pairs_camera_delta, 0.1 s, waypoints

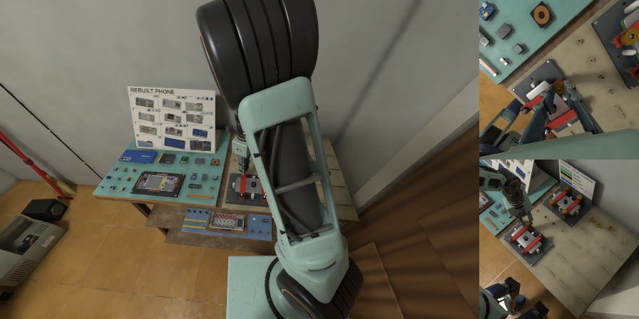R 20 35 725, 0 66 76, 48 -66 58, 25. Base. Head 0 49. Camera 639, 0 -66 -75

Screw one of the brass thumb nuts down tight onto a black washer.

position x=+0 y=+0 z=-1 rotation rx=+0.0 ry=+0.2 rz=+0.3 grip=+11 | base forward=+0 left=-1 turn_left=+0.0 | head pan=+0.0 tilt=-0.2
